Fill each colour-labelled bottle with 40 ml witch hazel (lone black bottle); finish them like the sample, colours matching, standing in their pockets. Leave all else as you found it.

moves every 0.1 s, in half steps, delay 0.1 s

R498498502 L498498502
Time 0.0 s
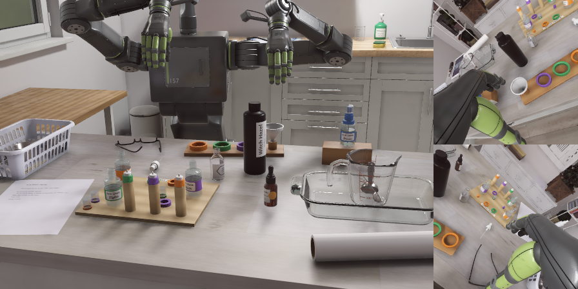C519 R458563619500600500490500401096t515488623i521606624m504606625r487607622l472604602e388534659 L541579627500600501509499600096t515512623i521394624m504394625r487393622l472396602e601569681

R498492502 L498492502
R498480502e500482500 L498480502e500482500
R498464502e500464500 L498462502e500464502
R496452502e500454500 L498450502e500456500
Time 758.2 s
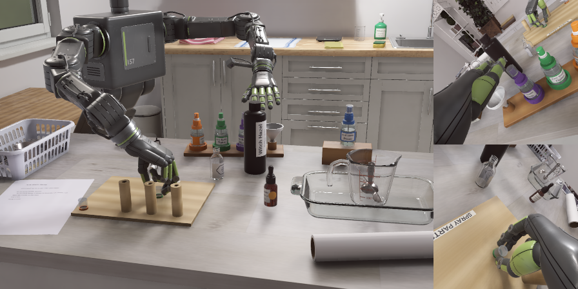C519 R460622522500600500600500506015t515530625i524560626m506560625r490540566l479539560e396564579 L530607618498596471507529596030t556396574i527357597m505347602r483355597l460378585e527553728

R506464517m500495500 L505498511
R512462533500498500500t500505499i499497499m500499499
R517466542t501510498i499495499m500499499r500500499l500501498
R522466552500496498500t501511497i499494498m500498498r500500497l501500497
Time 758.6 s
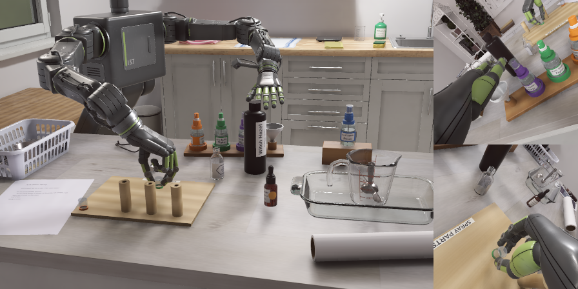C519 R461616525500600500600500507014t515528625i524560626m506556626r490540566l479539560e392561579 L532608621497595470509531595030t556396574i527357597m505347602r483355597l460378585e528557731

R533464569t501511497m500496498l501501497e475480497
R541460586500496500500t501512497i499493498m499495498r500500497l501501497e480478498
R544460595500494500500i499492498m499495498r500500497e484478500
R542466594t501513496l500500498
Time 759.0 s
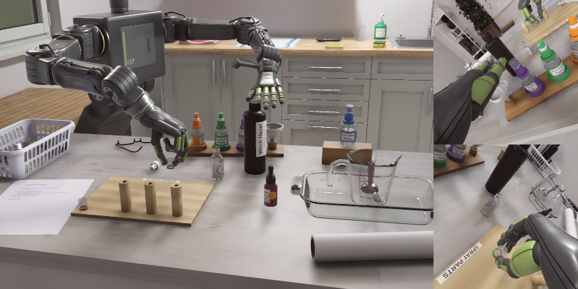C519 R469608539500600500600500509012t515531624i524560626m506556625r490540563l479540556e385557578 L532608621497595470509530595030t556396574i527357597m505347602r483355597l460378585e528557731

R538472582502496500500t501512497r500500497l500500498
R535476574502494498500l500500498
R538476582502494498500i498492497r500501497l500501498
R544474593502494500500l500501498
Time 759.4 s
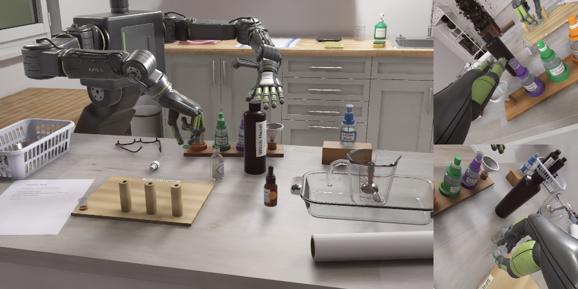C519 R477603555500600500599500512011t514531624i525559626m506556625r490540560l479540554e384554578 L532608621497595470509530595030t556396574i527357597m505347602r483355597l460378585e528557731

R546472599502494500500r500501498l500501498e534484500
R549472601502494500500m500496498r500501498e534480502
R549474601500494498500e543482503
R544476597500494500500e545486505
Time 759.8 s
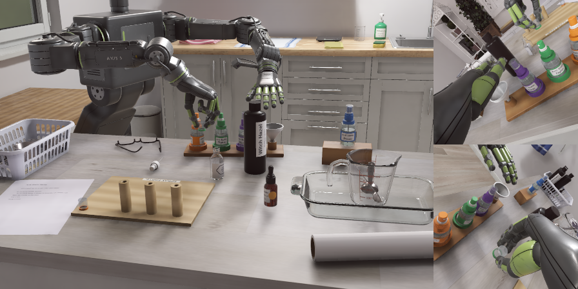C519 R487598574501600502599499517011t514531624i524559626m506556625r490541557l478541552e390551578 L532608621497595470509530595030t556396574i527357597m505347602r483355597l460378585e528557731

R541476592t502512496r499501499e547482506
R538480580502496498500e549482508
R527484559e539488507
R515488537500498500500e525496505
